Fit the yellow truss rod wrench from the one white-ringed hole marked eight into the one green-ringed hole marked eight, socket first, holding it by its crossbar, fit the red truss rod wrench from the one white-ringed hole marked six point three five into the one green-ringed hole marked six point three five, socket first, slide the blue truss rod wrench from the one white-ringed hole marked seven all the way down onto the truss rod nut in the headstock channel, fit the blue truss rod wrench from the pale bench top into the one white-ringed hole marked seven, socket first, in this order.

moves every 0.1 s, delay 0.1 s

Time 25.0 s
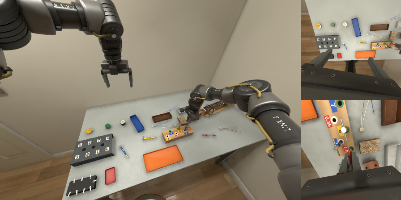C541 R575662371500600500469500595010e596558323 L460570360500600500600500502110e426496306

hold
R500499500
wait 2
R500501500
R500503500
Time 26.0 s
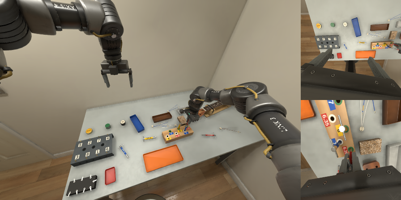C541 R575664371500600500469500595010e595560324 L460570360500600500600500502110e426496307

R500514500
R500515500e498516497
R500514500
R500510500
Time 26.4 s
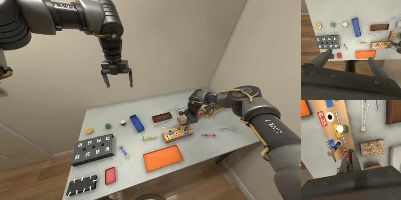C541 R575670371500600500469500595010e593566323 L460571360500600500600500502110e426496307

R500507500
hold
hold
hold
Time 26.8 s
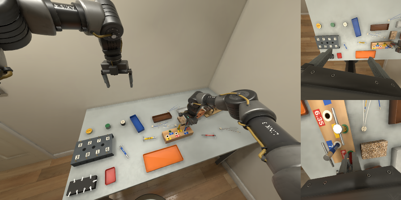C541 R575673372500600500469500595010e593568324 L460571360500600500600500502110e426496307

hold
R500502500500501501510
R500502500500501500508
R500502500500500500500
R500501500
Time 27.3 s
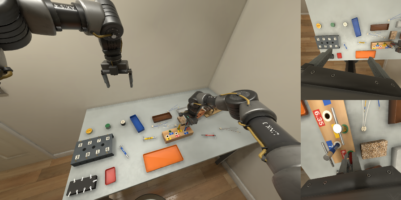C541 R575673371500600500469500595019e593568324 L460571361500600500600500502110e426496307

R500497500
R500491500
R500483500
R500474499
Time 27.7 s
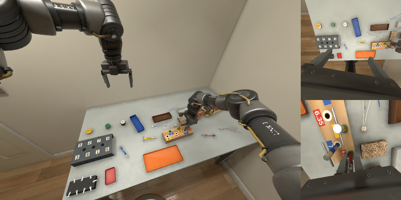C541 R575671371500600500469500595018e594566323 L460571360500600500600500502110e426496307

R500468500
R500464500
R500463500499500500505
R500463500
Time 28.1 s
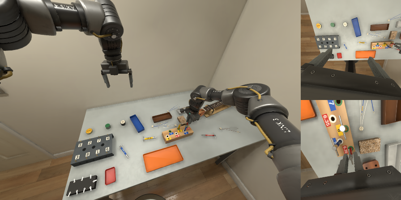C541 R575658371500600500469500595018e598556323 L460571360500600500600500502110e426496307

R500469500500500500508
R500478499
R500488499
hold
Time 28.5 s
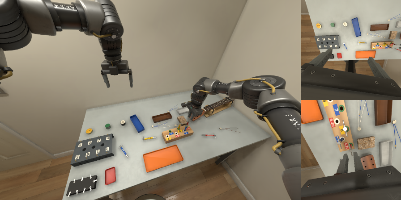C541 R575647371500600500469500595025e601550322 L460571360500600500600500502110e426496307

hold
hold
R500500500
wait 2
B500500495
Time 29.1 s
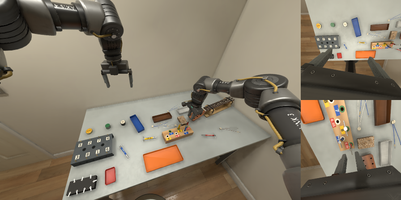C541 R575646371500600500469500595026e601550322 L460571360500600500600500502110e426496307

B500500482
R501500500 L501500500 B500500463
B500500448
R505501499 L506499500 B500500440
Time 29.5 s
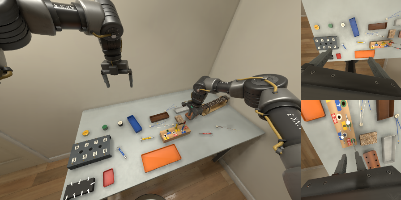C541 R576646371500600500469500595026e604550320 L460571361500600500600500502110e429496308

B500500440
B500500448
B500500462
L495500499 B500500480
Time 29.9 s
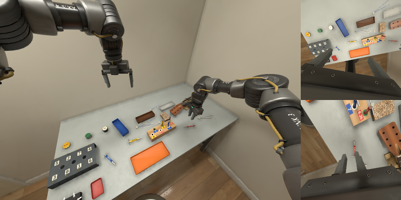C541 R575647371499600500469500595026e601550321 L460571361500600500600500502110e426496308

R495499500
R496499501 L496500500
L498500500
hold
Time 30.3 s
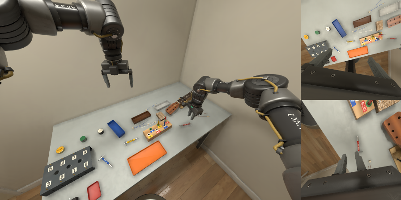C541 R575646371500600500469500595026e601550322 L460571360500600500600500502110e427496307

hold
hold
hold
hold
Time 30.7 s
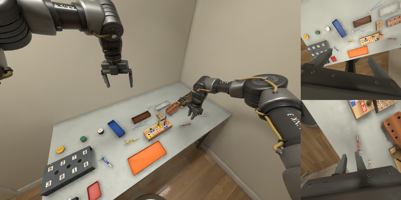C541 R575646371499600500469500595026e600550322 L460571360500600500600500502110e426496307

R497501500501502499500
R495503499502504498500
R491505498503507495500
R488507497504510493500
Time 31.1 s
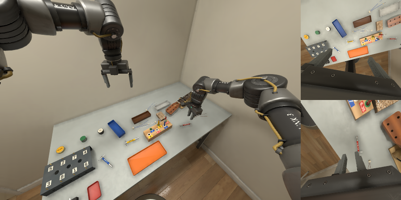C541 R574647371502600502473499596026e600551322 L460571360500600500600500502110e426496307

R483509497506513492500
R481510496507514492500
R480511497508514494500
R482511497508513497500
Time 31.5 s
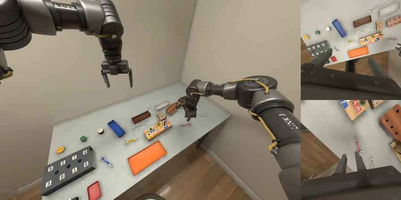C541 R567651370513599509490493599026e593554325 L460571360500600500600500502110e426496307

R483509498509512503500
R483509498510510508500
R483508498512509511500
R482508498512508513500
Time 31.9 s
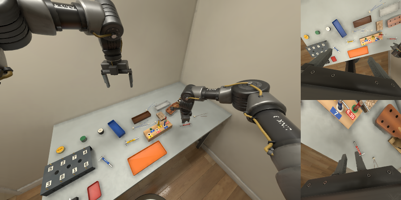C541 R560655369510598520506480598026e597559323 L460571360500600500600500502110e426496307

R482507499512508514500
R483506500512508514500
R483506500513508514500e521515488
R483506499512508514500
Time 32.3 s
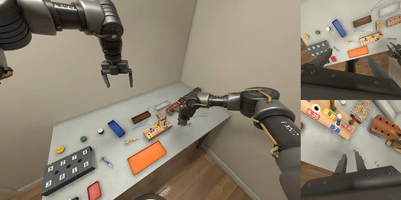C541 R553658369496593536523466591026e606565319 L460571360500600500600500502110e426496307

R483506499512508514500
R484506499511507515500
R486505499511507515500
R487503500510506516500
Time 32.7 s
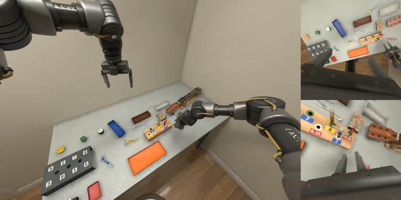C541 R546660369483584551540459582026e613573313 L460571360500600500600500502110e426496307

R488503500509506517500
R490502500508505518500
R490501500508505519500e514521482
R491501500508505519500
